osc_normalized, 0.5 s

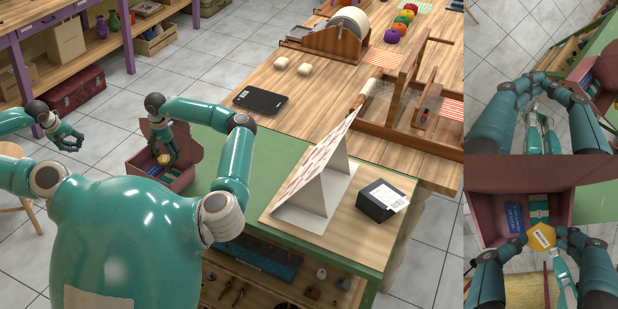R 453 73 978, 8 -3 -100, -33 -94 0, 42, tips 0 -28 145, 12 30 146, -12 32 146. L 402 382 1000, 45 -15 -88, 36 -87 33, 0, tips 0 7 145, 12 -2 146, -12 -2 146. Base. Camera -759 -441 2057, 75 17 -63, 24 -97 2

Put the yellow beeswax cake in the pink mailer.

[0.018, 0.036, -0.508, 0.000, 0.000, -0.042, 0.57, 0.000, 0.000, 0.000, 0.000, 0.000, 0.000, 0.000, 0.000, 0.000, 0.000, 0.000, 0.000, 0.000, 0.000, 0.000, 1.00, 0.000, 0.000, 0.000, 0.000, 0.000, 0.000, 0.000, 0.000, 0.000, 0.000, 0.000, 0.000]
